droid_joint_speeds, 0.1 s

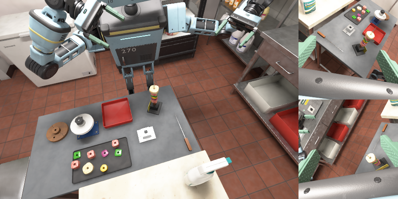R joints 114 39 -30 124 -84 83 57, 384 -92 539, 43 78 -45, 67 -61 -42, 110. L joints 47 73 25 106 -55 90 -21, 401 398 440, 44 -76 -48, -84 -54 8, 110. Torso joints 433. Base. Camera 923 -46 824, -58 7 -81, 19 98 -5

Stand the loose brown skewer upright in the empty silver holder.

[-0.02, 0.01, 0.00, -0.01, 0.00, 0.00, -0.02, 0.00, 0.02, 0.02, -0.05, -0.01, 0.01, -0.03, -0.01, 0.00, 0.000, 0.021, 0.123, 0.43]
